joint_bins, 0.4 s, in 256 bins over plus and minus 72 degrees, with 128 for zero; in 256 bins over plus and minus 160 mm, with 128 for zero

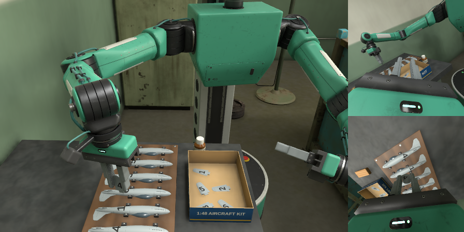R joints 85 52 -70 70 87 -100 -134, 692 -452 124, 2 10 -99, -48 -87 -10, 24. L joints 68 7 -57 43 -30 96 -122, 657 -56 152, -58 -80 11, -70 43 -57, 23. Torso joints 490. Camera 1199 -401 589, -85 13 -51, 15 99 0

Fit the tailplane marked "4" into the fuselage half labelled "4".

128 123 122 112 115 131 86 50 128 125 130 121 130 135 123 54 128
